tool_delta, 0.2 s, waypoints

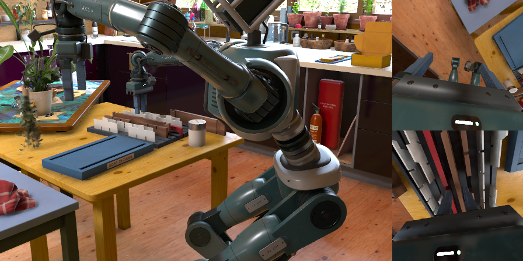R -227 469 1821, 0 100 -1, -58 -1 -82, 27. L -294 234 1104, 0 100 0, 0 0 100, 110. Base. Camera 564, 0 29 96, 100 0 0

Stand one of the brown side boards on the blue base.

R498501515500500500500 L500500500 B500500500
